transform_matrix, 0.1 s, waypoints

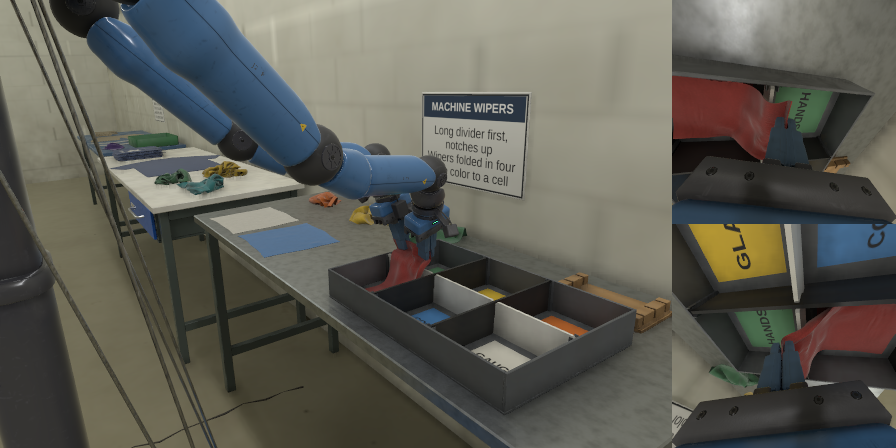R 688 -31 111, 26 31 -91, -96 1 -27, 6. L 687 49 111, 25 -16 -95, 97 0 26, 3. Base. Camera -44 -847 512, 49 82 -29, 85 -53 -5
right matrix: 0.078 -0.962 0.260 0.688 -0.951 0.007 0.309 -0.031 -0.299 -0.271 -0.915 0.111; gripper: 0.006
left matrix: 0.042 0.966 0.254 0.687 0.987 -0.001 -0.159 0.049 -0.153 0.258 -0.954 0.111; gripper: 0.003
base: 0.000 0.000 0.000

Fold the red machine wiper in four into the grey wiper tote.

right matrix: 0.077 -0.963 0.260 0.687 -0.951 0.007 0.308 -0.032 -0.299 -0.271 -0.915 0.111; gripper: 0.000
left matrix: 0.041 0.966 0.254 0.686 0.987 -0.001 -0.158 0.049 -0.153 0.257 -0.954 0.111; gripper: 0.000
